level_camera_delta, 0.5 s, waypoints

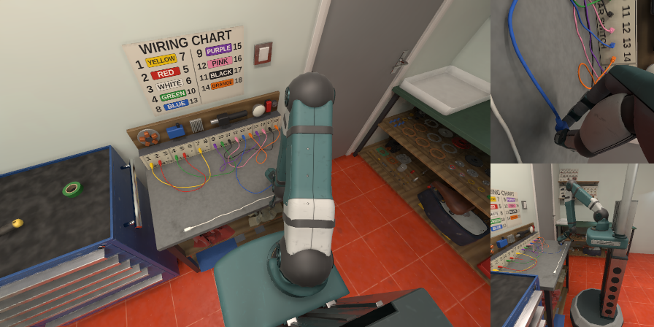R 155 788 496, 47 82 32, -59 2 81, 0, tips 15 36 124, 16 57 126, 6 43 70. Base. Camera 828, 0 80 60, 100 0 0

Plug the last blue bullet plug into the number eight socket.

R383472544489441472501t503514496i503486495m500500494 B500500500
